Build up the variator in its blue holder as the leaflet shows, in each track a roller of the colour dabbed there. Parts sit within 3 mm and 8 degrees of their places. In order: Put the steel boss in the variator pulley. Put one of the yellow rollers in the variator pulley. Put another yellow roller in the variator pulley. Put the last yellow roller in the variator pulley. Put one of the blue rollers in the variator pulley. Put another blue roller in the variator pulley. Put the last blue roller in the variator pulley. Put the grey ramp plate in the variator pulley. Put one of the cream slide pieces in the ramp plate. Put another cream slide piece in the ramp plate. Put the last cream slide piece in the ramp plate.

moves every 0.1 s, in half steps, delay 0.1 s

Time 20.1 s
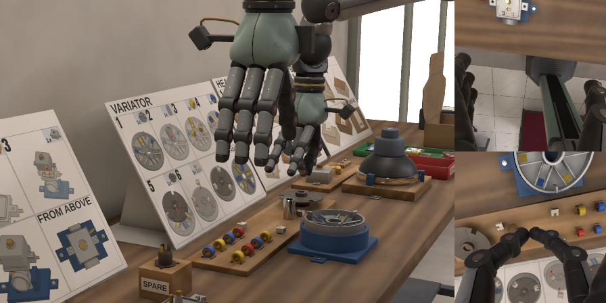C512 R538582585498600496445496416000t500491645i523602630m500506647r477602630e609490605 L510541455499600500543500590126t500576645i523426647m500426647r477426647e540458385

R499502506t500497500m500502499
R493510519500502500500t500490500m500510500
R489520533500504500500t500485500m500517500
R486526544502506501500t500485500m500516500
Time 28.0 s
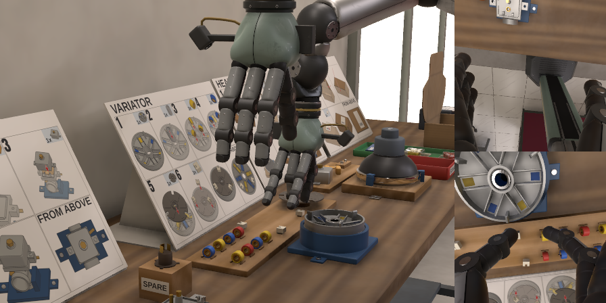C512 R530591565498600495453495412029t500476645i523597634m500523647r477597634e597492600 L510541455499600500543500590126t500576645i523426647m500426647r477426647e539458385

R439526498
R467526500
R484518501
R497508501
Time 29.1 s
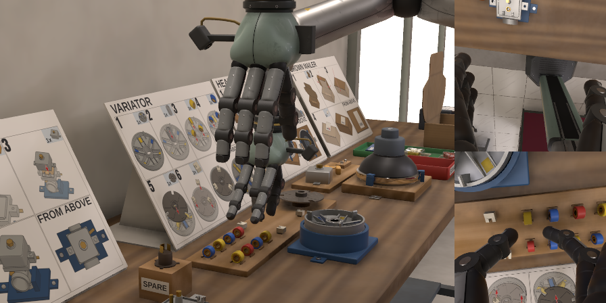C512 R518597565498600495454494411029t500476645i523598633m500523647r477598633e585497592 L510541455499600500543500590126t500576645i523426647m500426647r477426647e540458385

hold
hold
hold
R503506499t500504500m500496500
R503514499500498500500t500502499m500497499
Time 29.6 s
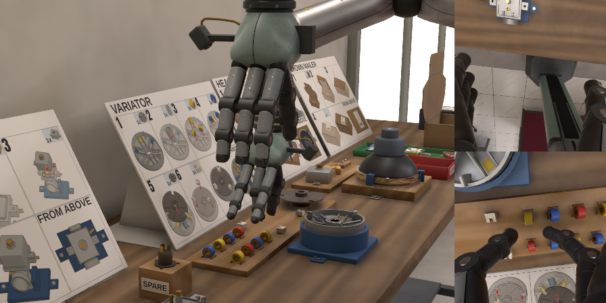C512 R518597565497600495454494411029t500476645i523598633m500523647r477598633e585497592 L510541455499600500543500590126t500576645i523426647m500426647r477426647e540458385

R504518500t500505499i500503497m500492498r500503497
R504518500500498500500t500502500i500505496m500498500r500505496
R504522500t500501500m500498500
R502524501t500505499i500503498m500493498r500503498
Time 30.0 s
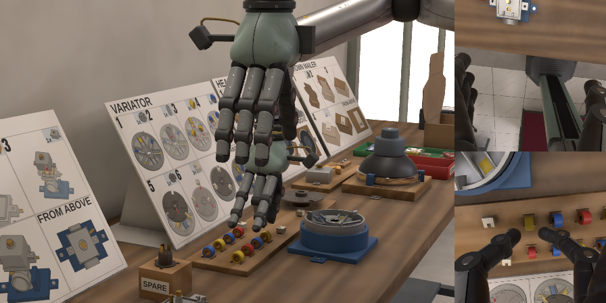C512 R518601565498600495455495411020t500480644i523599633m500517646r477599633e584499593 L510541455499600500543500590126t500576645i523426647m500426647r477426647e540458385

R502522501t500499500i500503497m500501500r500503497e492506494
R503518499t500503499i500501499m500496499r500501499e492506494
R503508499t500499501i500502498m500503502r500502498
R503502499t500500501
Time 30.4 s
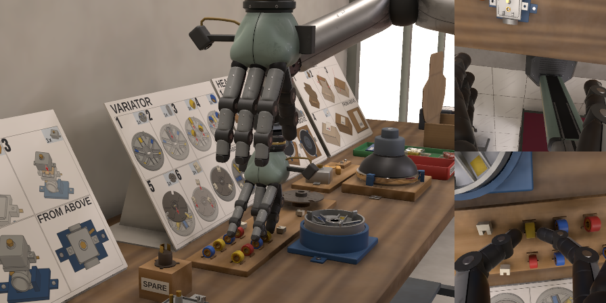C512 R518606565498600495455495411015t500482644i523602630m500514645r477602630e583501592 L510541455499600500543500590126t500576645i523426647m500426647r477426647e540458385

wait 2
Rt500501500m500498500
Rt500505500m500494500
hold
Rt500505500m500494500
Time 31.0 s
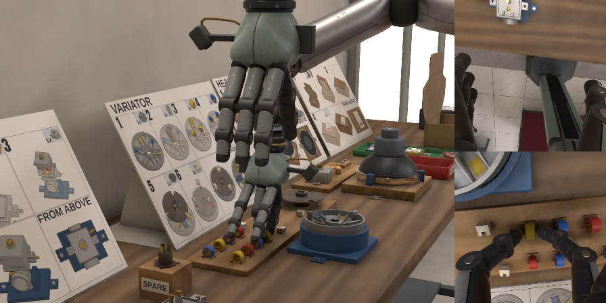C512 R518606565498600495455495411015t500482645i523603629m500515647r477603629e583502592 L510541455499600500543500590126t500576645i523426647m500426647r477426647e540458385

Rt500505500m500497500
Rt500502499i500499501m500495498r500499501
Rt500504497i500494505m500490495r500494505
hold
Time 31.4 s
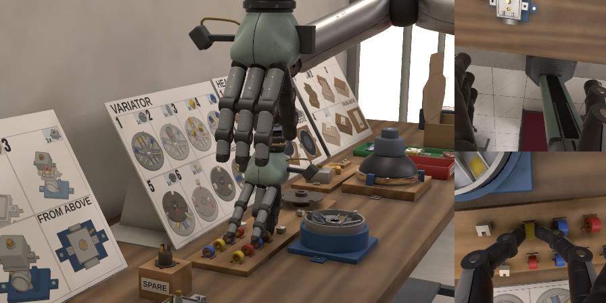C512 R518606565498600495455495411009t500486645i523602629m500512648r477602629e583502592 L510541455499600500543500590126t500576645i523426647m500426647r477426647e540458385

R502496501t500506498i500494505m500490496r500494505
R502480501t500507498i500494505m500491497r500494505
R504458500500498500500i500493505r500493505
R514432498500492500500i500493505r500493505
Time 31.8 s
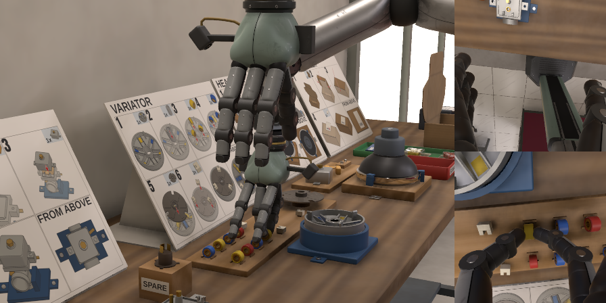C512 R518605565498600495455495411008t500485645i523596635m500511647r477596635e584501592 L510541455499600500543500590126t500576645i523426647m500426647r477426647e540458385

R527418499500484500500
R542434500500474500500i500495503m500490496r500495503
R555458499500466500500
R562480500501462498500e536476517
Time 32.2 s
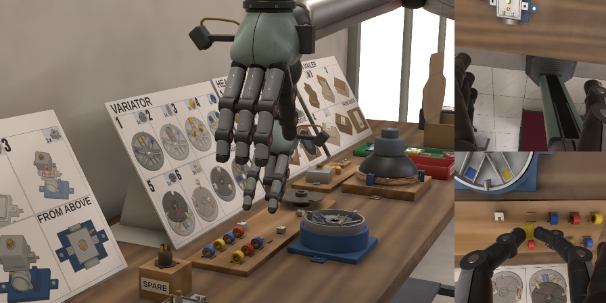C512 R523590565498600495467494406007t500486645i523588640m500511647r477588640e590492595 L510541455499600500543500590126t500576645i523426647m500426647r477426647e540458385

R562496500501462498500i500497501r500497501e533482515
R560508499500466500500
R556514498500472500500i500497501r500497501
R544518501500480500500
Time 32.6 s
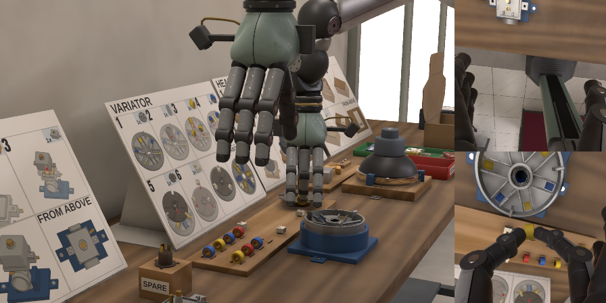C512 R536588565500600495494495400007t500486645i523584642m500511647r477584642e599489599 L510541455499600500543500590126t500576645i523426647m500426647r477426647e540458385

R530518501
R516512499498496499500
hold
hold
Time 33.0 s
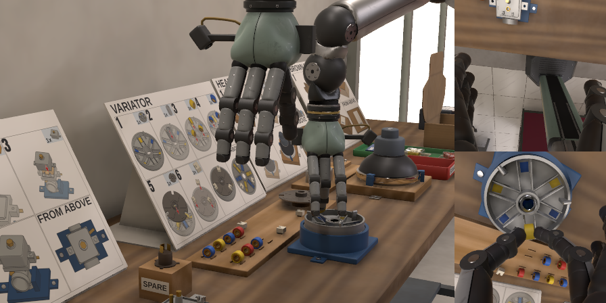C512 R543592565500600494503494400007t500486645i523582643m500511647r477582643e602491602 L511541455499600500543500590126t500576645i523426647m500426647r477426647e539458385

hold
R503510499
R503524499500502500500
R503528499
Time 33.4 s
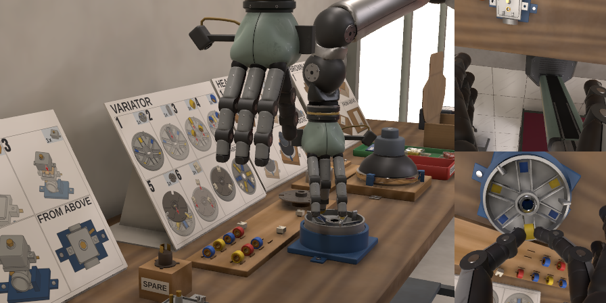C512 R543593564500600494503494400007t500486645i523582643m500511647r477582643e602491602 L510541455499600500543500590126t500576645i523426647m500426647r477426647e539458385

R502526501502502501500
R503520499
R503512499
hold
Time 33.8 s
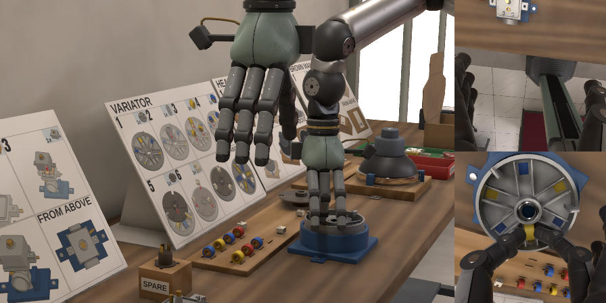C512 R543599564501600495502495400007t500486645i523582643m500511647r477582643e600494602 L510541455499600500543500590126t500576645i523426647m500426647r477426647e539458385

hold
R503500499
hold
hold
